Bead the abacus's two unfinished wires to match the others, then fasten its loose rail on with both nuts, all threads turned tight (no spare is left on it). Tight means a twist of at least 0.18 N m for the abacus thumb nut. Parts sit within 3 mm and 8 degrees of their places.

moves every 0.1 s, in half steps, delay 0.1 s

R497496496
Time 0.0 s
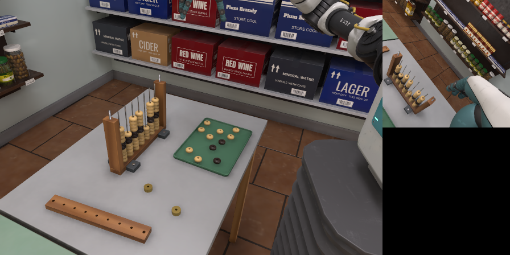C534 R512551472500600500400500507096t515488623i521606624m504606625r487607622l472604602e603547482

R495498495
R490510489502494500500
R479530479504486501500
R467554466506478501500
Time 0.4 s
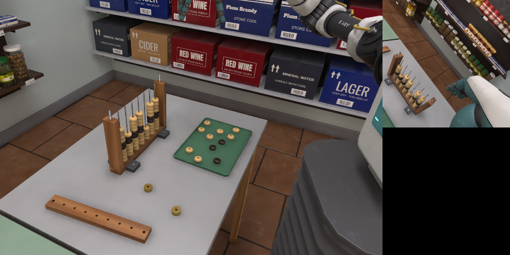C534 R511553471500600501400500505096t515488623i521606624m504606625r487607622l472604602e601549482

R458572452507472503500
R452586438505466505500
R456592432507464509500
R461590429506466511500
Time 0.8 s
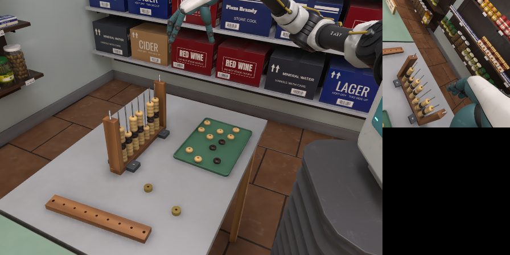C534 R503568463497600504401498486096t515488623i521606624m504606625r487607622l472604602e595561480

R469582430506468511500
R477566437503474510500
R484550450503480510500
R491530465501488506500
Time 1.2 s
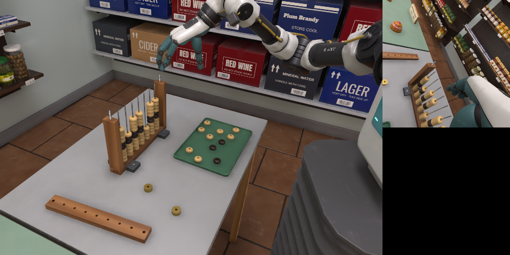C534 R498583450489599506406492466096t515488623i521606624m504606625r487607622l472604602e591578473

R497512480501494504500
hold
hold
hold
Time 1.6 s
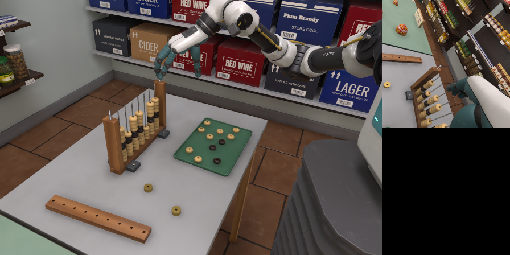C534 R497586447486599506408489463096t515488623i521606624m504606625r487607622l472604602e591583471

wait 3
R499494496
R499494494
hold
hold
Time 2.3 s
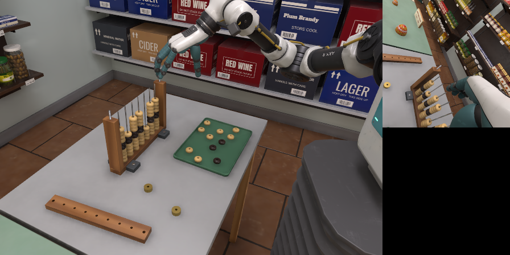C534 R497586447486599506408489463096t515488623i521606624m504606625r487607622l472604602e590584471

hold
B501502496
B503507485
B506515468
B509522452
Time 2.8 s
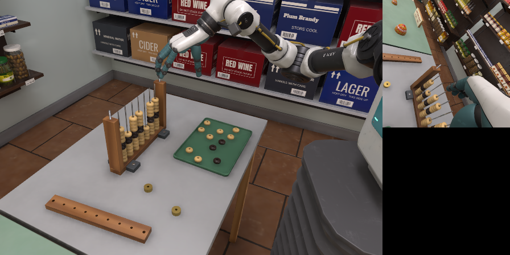C534 R498586448486599506407489464096t515488623i521606624m504606625r487607622l472604602e591584470

B512529439
B514532431
B515534427
B515532429
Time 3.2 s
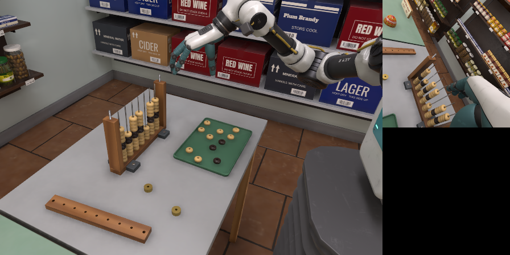C534 R509586453487599508403489479096t515488623i521606624m504606625r487607622l472604602e604584460

B514530435
B511524447
B508518461
B504510478
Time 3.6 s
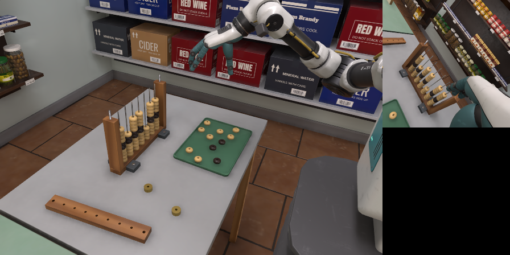C534 R523586459489599511401489499096t515488623i521606624m504606625r487607622l472604602e620583446

hold
hold
hold
hold
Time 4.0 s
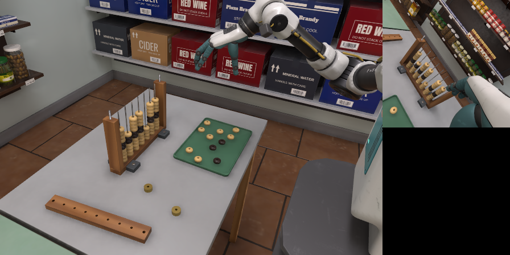C534 R525586460490599511401490501096t515488623i521606624m504606625r487607622l472604602e621583445

hold
hold
hold
hold
